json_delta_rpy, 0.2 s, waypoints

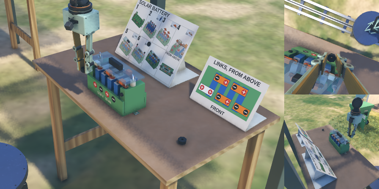R 408 -438 963, 1 -1 -100, -24 97 -1, 31. Base. Camera -320 -1713 1787, 53 65 -55, 79 -61 3

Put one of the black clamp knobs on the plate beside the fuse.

{"arm": {"position": {"x": 24.0, "y": 11.7, "z": 30.6}, "rotation": {"roll": 0.1, "pitch": 0.4, "yaw": 16.0}, "grip": 0.00}, "base": {"forward": -0.1, "left": 0.0, "turn_left": 0.0}}
